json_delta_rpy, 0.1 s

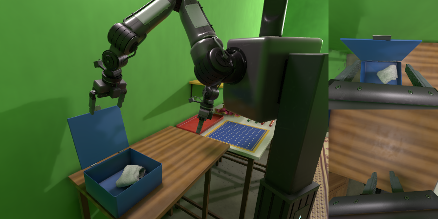R 332 75 954, 5 25 -97, 70 -70 -15, 30. L 316 541 1153, 40 16 -90, 35 -94 -1, 110. Base. Camera -412 636 1372, 86 -41 -31, -43 -90 -1

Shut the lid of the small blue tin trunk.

{"left": {"position": {"x": 16.0, "y": 7.9, "z": 10.0}, "rotation": {"roll": 0.2, "pitch": -1.8, "yaw": 0.9}}}
